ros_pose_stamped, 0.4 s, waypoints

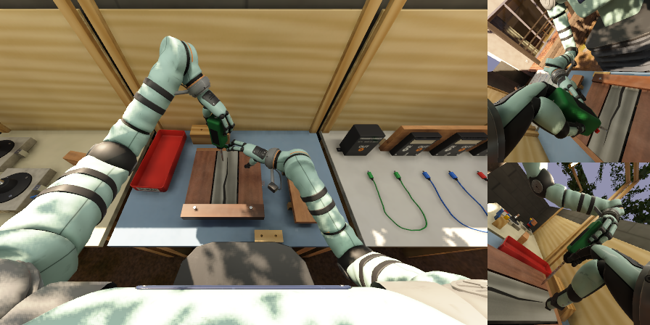R 428 19 1011, 32 55 -77, 39 66 64, 74, tips 13 -5 104, 18 83 105, 3 82 105. L 464 78 1104, -2 2 -100, 44 90 1, 36, tips 13 -14 105, 17 -62 105, 3 -63 105. Base. Head 0 52. Camera 91 1 1455, 58 0 -82, 0 -100 0
right_pose: {position: {x: 0.4285, y: 0.0188, z: 1.0106}, orientation: {x: 0.247, y: 0.907, z: 0.329, w: 0.086}}
right_gripper: {position: 0.0742}
right_thumb: {thumb_x: 0.0127, thumb_y: -0.0045, thumb_z: 0.1043}
right_index: {index_x: 0.0178, index_y: 0.0829, index_z: 0.1053}
right_middle: {middle_x: 0.0034, middle_y: 0.0817, middle_z: 0.1052}
left_pose: {position: {x: 0.4644, y: 0.0776, z: 1.1044}, orientation: {x: -0.227, y: -0.974, z: -0.005, w: 0.011}}
left_gripper: {position: 0.0359}
left_thumb: {thumb_x: 0.0130, thumb_y: -0.0141, thumb_z: 0.1046}
left_index: {index_x: 0.0170, index_y: -0.0623, index_z: 0.1052}
left_middle: {middle_x: 0.0032, middle_y: -0.0628, middle_z: 0.1050}
base: {forward: 0.0000, left: 0.0000, turn_left: 0.000}
head: {pan: -0.001, tilt: 0.908}

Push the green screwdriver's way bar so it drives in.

right_pose: {position: {x: 0.4311, y: 0.0252, z: 1.0112}, orientation: {x: 0.247, y: 0.907, z: 0.329, w: 0.087}}
right_gripper: {position: 0.0750}
right_thumb: {thumb_x: 0.0128, thumb_y: -0.0046, thumb_z: 0.1043}
right_index: {index_x: 0.0177, index_y: 0.0833, index_z: 0.1048}
right_middle: {middle_x: 0.0034, middle_y: 0.0833, middle_z: 0.1052}
left_pose: {position: {x: 0.4635, y: 0.0769, z: 1.1056}, orientation: {x: -0.227, y: -0.974, z: -0.005, w: 0.012}}
left_gripper: {position: 0.0209}
left_thumb: {thumb_x: 0.0160, thumb_y: -0.0466, thumb_z: 0.0935}
left_index: {index_x: 0.0169, index_y: -0.0411, index_z: 0.0983}
left_middle: {middle_x: 0.0037, middle_y: -0.0508, middle_z: 0.1013}
head: {pan: 0.001, tilt: 0.906}
